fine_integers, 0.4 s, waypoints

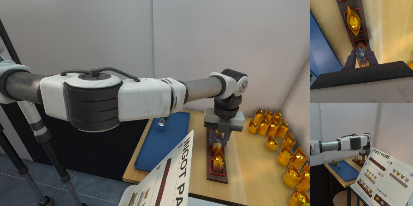R 862 171 804, 0 1 -100, 100 -3 0, 31. Base. Camera 754 -297 1233, -20 83 -53, 98 22 -2
86219,17145,80424,-22503,-21889,-85,3107,0,0,0

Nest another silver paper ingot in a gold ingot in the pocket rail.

86212,17146,80417,-22507,-21896,-94,3709,0,-9,1
